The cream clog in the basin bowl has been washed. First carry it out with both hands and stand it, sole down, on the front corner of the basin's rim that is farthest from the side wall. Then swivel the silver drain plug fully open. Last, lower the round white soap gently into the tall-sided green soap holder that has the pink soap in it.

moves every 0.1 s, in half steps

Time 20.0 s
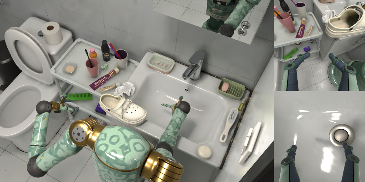C556 R543850460477584548590538477083t500450596i500550596e526811382 L422813445559565548564499423035t500523597i500477597e398797362

hold
R502510503
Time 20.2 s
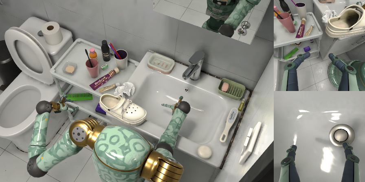C556 R543850460477584548590538477083t500450596i500550596e526811382 L422814445559565548564499423035t500523597i500477597e398797362

R504522509
R508532512e528490510
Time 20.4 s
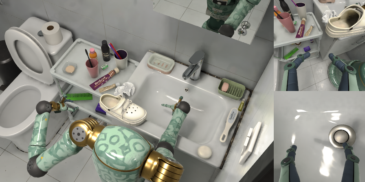C556 R543853461477585548590538477083t500450596i500550596e527810383 L422814445559565548564499423035t500523597i500477597e398797362

R508538512499500498500e533486514
R507532510e524482518
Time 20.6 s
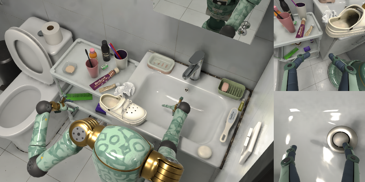C556 R544857463477585548590537477083t500450596i500550596e531809384 L422814445559565548564499423035t500523597i500477597e398797362

R503524508e514484517
R503520505
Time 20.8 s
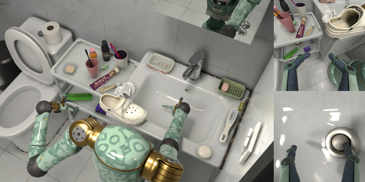C556 R544860464477585548590537477083t500450596i500550596e532807386 L422814445559565548564499423035t500523597i500477597e398797362

R502520503
R499516503
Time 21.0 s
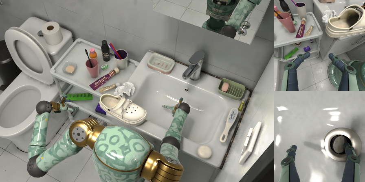C556 R545862464478585548590537476083t500450596i500552595e534806387 L422814445559565548564499423035t500523597i500477597e398797362

R497514502i500497502
R494508502
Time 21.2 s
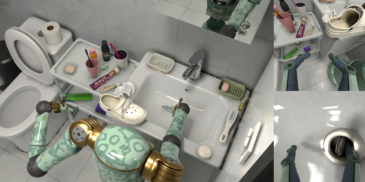C556 R545863465478585547590537477083t500450596i500552595e535805389 L422814445559565548564499423035t500523597i500477597e398797362

R494504502i500496502
Ri500494502
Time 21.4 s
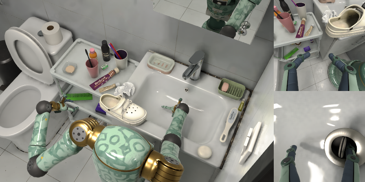C556 R544864465478585547590537476083t500450596i500554595e535804389 L422814445559565548564499423035t500523597i500477597e398797362

Rt500497498i500495501
Ri500495502
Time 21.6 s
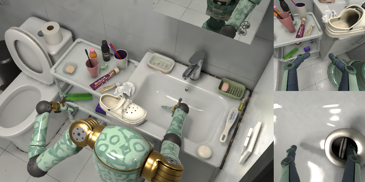C556 R544864465478585547590537476083t500450596i500554594e535804389 L422814445559565548564499423035t500523597i500477597e398797362

R501498497t500498499
R503494493i500494503
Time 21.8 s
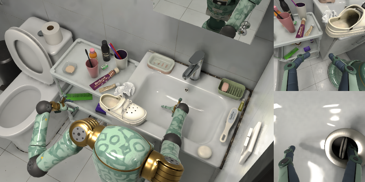C556 R544864465478585547590537476083t500448595i500554594e535804389 L422814445559565548564499423035t500523597i500477597e398797362

R504490492i500493503
R503484491
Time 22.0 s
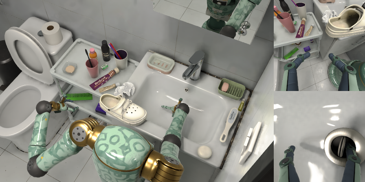C556 R544864465477585548590537477083t500447595i500553595e534805388 L422814445559565548564499423035t500523597i500477597e398797362

R502478489
R501462483
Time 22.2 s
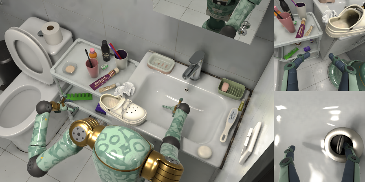C556 R545861464477585548590537477083t500448595i500549596e533807387 L422814445559565548564499423035t500523597i500477597e398797362

R497452478i500501500
R496454479i500503499
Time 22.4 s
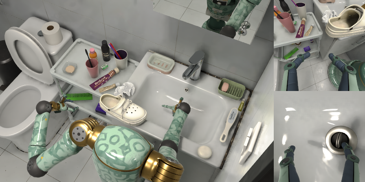C556 R544856462477585548590537477083t500448595i500548597e531810383 L422814445559565548564499423035t500523597i500477597e398797362

R499462484i500504499
R501478490i500503499e503508491
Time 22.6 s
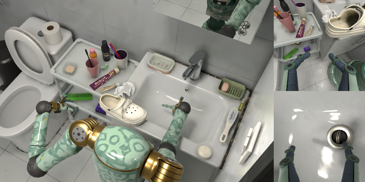C556 R544852460477585548590537477083t500448595i500551596e529811382 L422814445559565548564499423035t500523597i500477597e398797362

hold
R501498497
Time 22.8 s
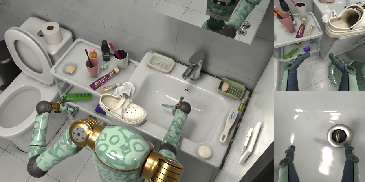C556 R544851460477585547590537477083t500448595i500552596e530812381 L422814445559565548564499423035t500523597i500477597e398797362

hold
hold
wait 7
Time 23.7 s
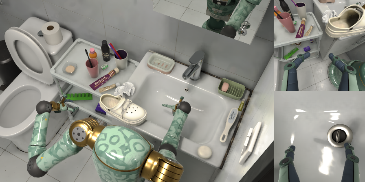C556 R544851460477585548590537477083t500448595i500552596e530812381 L422814445559565548564499423035t500523597i500477597e398797362

R503488491502500499500t500505502i500495502
R507476481503500498500t500512504i500484505
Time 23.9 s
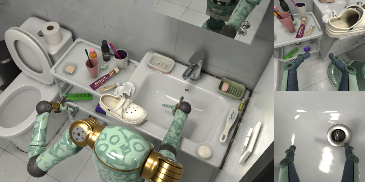C556 R544850459478585548590537477083t500450596i500550596e530813380 L422814445559565548564499423035t500523597i500477597e398797362

R511460469506502494500t500505501i500494501
R516444458508502490500t500509502i500486503
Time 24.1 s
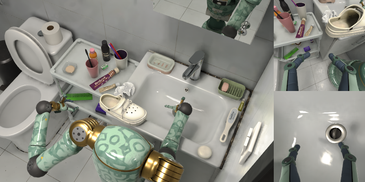C556 R546845455481584550591535477076t500456598i500542599e529815377 L422814445559565548564499423035t500523597i500477597e398797362

R521428448509502489500t500498499i500504498
R524420438511502488500t500508501i500488501
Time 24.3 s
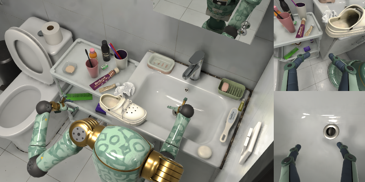C556 R548837450485583554592531478073t500457598i500541599e527817373 L422814445559565548564499423035t500523597i500477597e398797362

R528426431512502485500t500496498i500507497
R535434426512504482500i500506498
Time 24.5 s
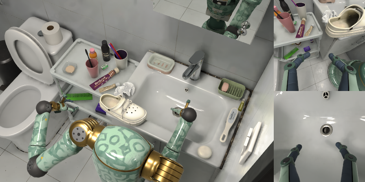C556 R551831444489582556593528478066t500460598i500537599e527819368 L422814445559565548564499423035t500523597i500477597e398797362

R542446422514504481500
R545460415516504480500
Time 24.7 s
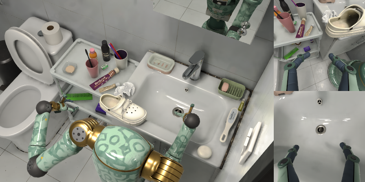C556 R556824433497579562595521478080t500454596i500545597e528822363 L422814445559565548564499423035t500523597i500477597e398797362

R548468410517504479500t500499500
R549474407517504479500i500500499
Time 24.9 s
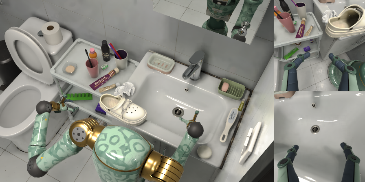C556 R562821424504574567596515477081t500454596i500546597e529824355 L422814445559565548564499423035t500523597i500477597e398797362

R545482405516504480500
R541490403515504483500
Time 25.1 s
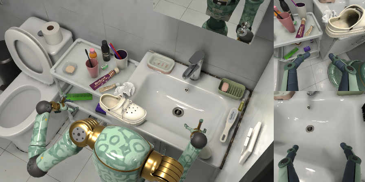C556 R565819416509571570597510477081t500454596i500545596e529825346 L422814445559565548564499423035t500523597i500477597e398797362

R535498400512502485500
R527504400511502488500
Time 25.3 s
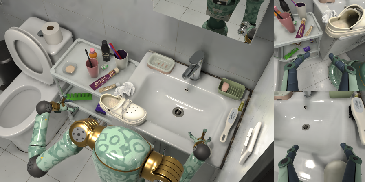C556 R570819403515566574597505476081t500454596i500545596e527825336 L422814445559565548564499423035t500523597i500477597e398797363

R523506408508502490500i500500501
R517508421506502491500
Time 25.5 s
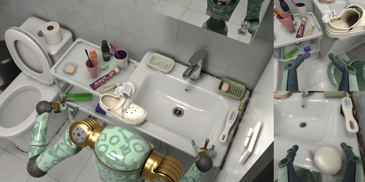C556 R572820393518563575597502476081t500454596i500546596e524824327 L422814445559565548564499423035t500523597i500477597e398797363

R512506442506502494500
R508504461
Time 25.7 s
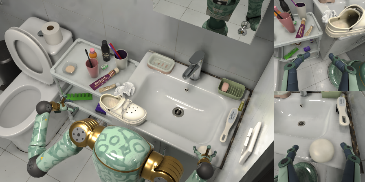C556 R573820388519561576597500475081t500454596i500546597e521822321 L422814445559565548564499423035t500523597i500477597e398797363

R505502482
hold
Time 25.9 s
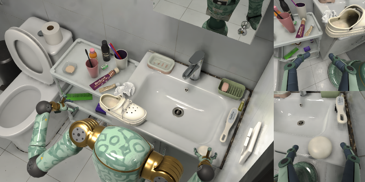C556 R574820386519561576597500475081t500454596i500545597e521821319 L422814445559565548564499423035t500523597i500477597e398797363

hold
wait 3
R500502500
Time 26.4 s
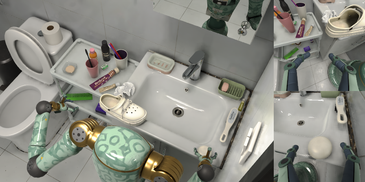C556 R574820387519562576597501475081t500454596i500545597e521822319 L422814445559565548564499423035t500523597i500477597e398797363

hold
hold
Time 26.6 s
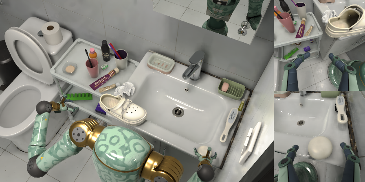C556 R574821387519562576597501475081t500454596i500545597e521822319 L422814445559565548564499423035t500523597i500477597e398797363

hold
R500504500
R501510502
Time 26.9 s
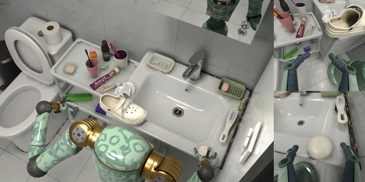C556 R574821387519562576597501475081t500454596i500545597e520822319 L422814445559565548564499423035t500523597i500477597e398797363

R502520506
R503526508
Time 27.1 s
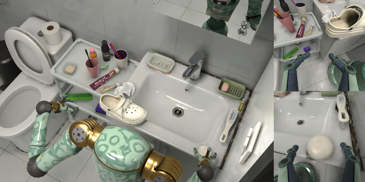C556 R574823387519562576597501475081t500454596i500545597e520822319 L422814445559565548564499423035t500523597i500477597e398797363

R503530508501500497500
R501530509t500505500i500496500
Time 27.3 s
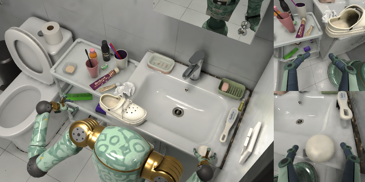C556 R574825388520561576597500475081t500454596i500545597e518822320 L422814445559565548564499423035t500523597i500477597e398797363

R500522507
R502514503t500505500i500496500
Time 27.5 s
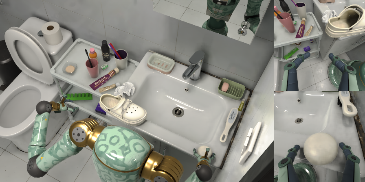C556 R574829389520561576597499475076t500456596i500543597e518822320 L422814445559565548564499423035t500523597i500477597e398797363

Rt500503500i500496500
Rt500503500i500496500
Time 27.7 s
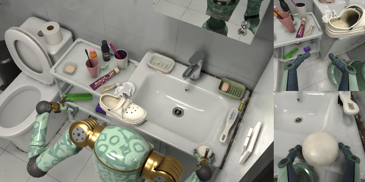C556 R574830390520561576597499475070t500460596i500541597e517822320 L422814445559565548564499423035t500523597i500477597e398797363

hold
Rt500502500i500496500
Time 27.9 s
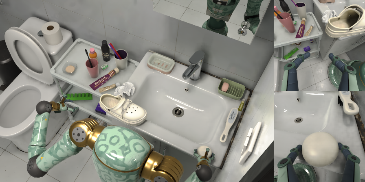C556 R574830390520561576597499475066t500461596i500539597e517822321 L422814445559565548564499423035t500523597i500477597e398797363

Rt500502500i500496500
Rt500503500i500496500
Rt500503500i500500499
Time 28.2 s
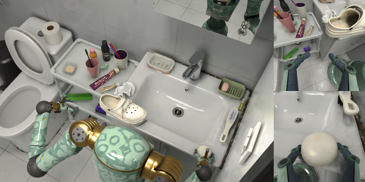C556 R574830390520561576597499475062t500463596i500536597e517822321 L422814445559565548564499423035t500523597i500477597e398797363

Rt500501500i500497500
Rt500507501i500487500
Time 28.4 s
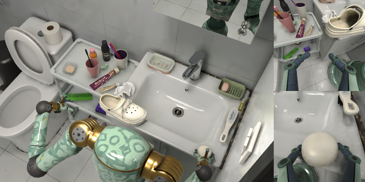C556 R574830390520561576597499475062t500463596i500537597e517822321 L422814445559565548564499423035t500523597i500477597e398797363

Rt500512500i500477499
Rt500515500i500476498
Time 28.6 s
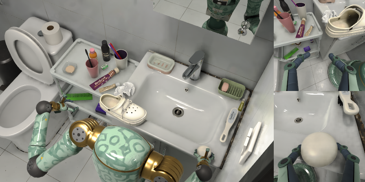C556 R574830390520561576597499475059t500464597i500534597e517822321 L422814445559565548564499423035t500523597i500477597e398797363

Rt500517499i500476497
R500498500
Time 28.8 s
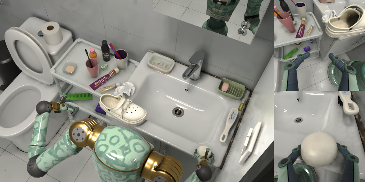C556 R574830390520561576597499475059t500464597i500534597e517822321 L422814445559565548564499423035t500523597i500477597e398797363

R500492500
R504484502t500517499
